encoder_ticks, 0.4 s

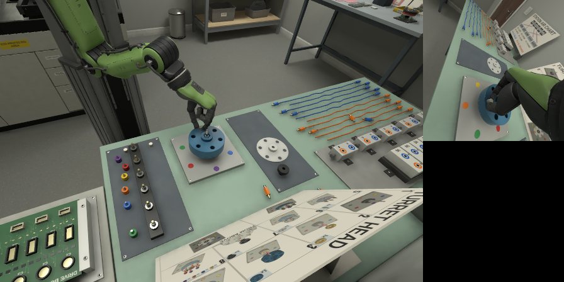R joints -1 -7 116 -77 -30, 471 -124 935, 8 -19 -98, 92 40 0, 4, tips 15 33 124, 16 59 125, 7 45 63, -10 43 56. Torso joints 830. Base. Camera 701 -514 1365, -30 60 -74, 87 49 5
2040,1974,3367,1172,1708,4,15,33,124,16,59,125,7,45,63,-10,43,56,830,0,0,2048

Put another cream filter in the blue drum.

1979,2025,3459,1141,1840,9,15,30,124,15,63,125,7,44,67,-10,40,63,830,0,0,2048
